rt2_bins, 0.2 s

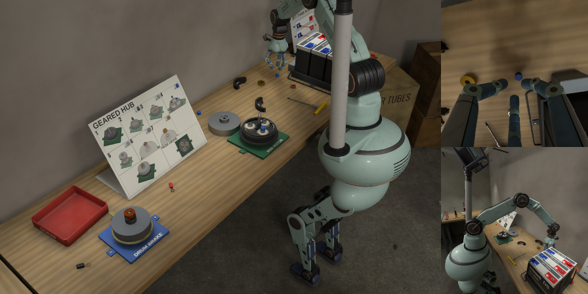R 540 -219 63, 0 0 -100, -56 -83 0, 28, tips 0 -22 146, 19 11 147, -19 11 147. Base. Camera -687 1299 1133, 57 -53 -63, -69 -73 -1

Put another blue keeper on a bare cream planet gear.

0 128 126 121 128 128 128 205 128 128 128 128 128 128 128 128 128 128 128 128
